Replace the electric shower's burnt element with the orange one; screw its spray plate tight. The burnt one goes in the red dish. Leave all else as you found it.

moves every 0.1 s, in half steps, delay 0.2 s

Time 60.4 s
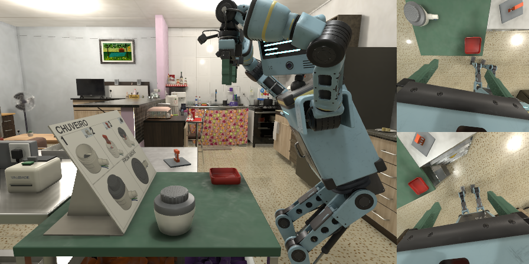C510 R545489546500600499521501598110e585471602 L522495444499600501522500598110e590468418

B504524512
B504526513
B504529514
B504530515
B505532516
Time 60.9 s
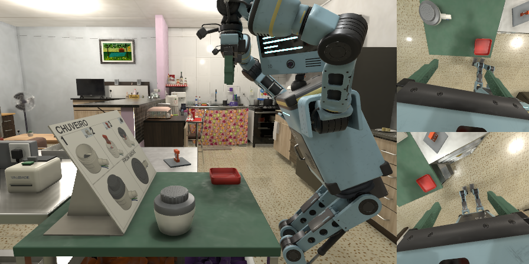C510 R539489528500600499517501599110e578471587 L521495425499600501517500599110e590468403

B505533516
B505535517
B505536518
B506537518
B506538518
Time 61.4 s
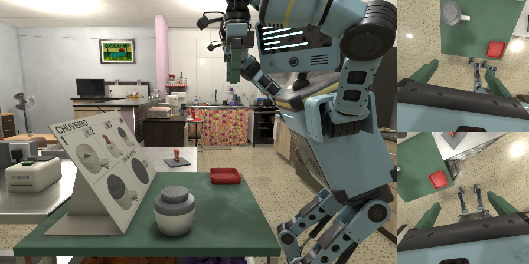C510 R533489504500600499510501599110e568471565 L521495400499600501511500599110e592468383

B505538519
B505538519
B506539519
B506539519
B506539519
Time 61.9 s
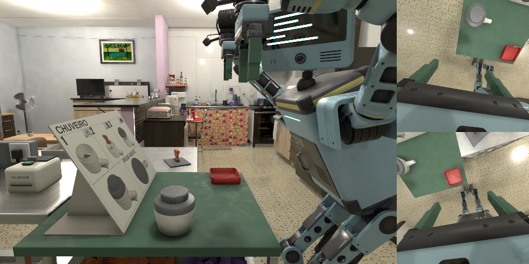C510 R528489475500600499503501600110e558471539 L524495370499600501504499600110e595468359

B506539519
B505538519
B505537519
B505537518
B505536517
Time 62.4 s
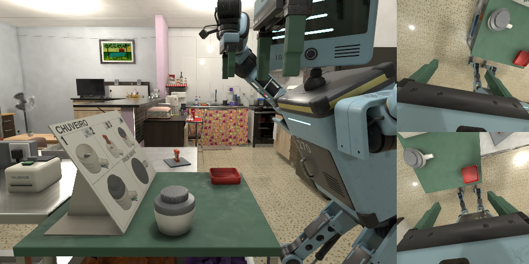C510 R525489445500600499496501600110e550471512 L528495341499600501496499600110e600468334

B505534517
B505533516
B505531515
B505529514
B504528514
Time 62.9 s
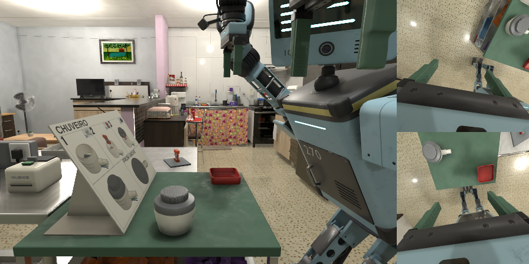C510 R524489419500600499489501599110e545471486 L534495315499600500490499599110e607468313

B504526513
B504523512
B503521510
B503519509
B502517508
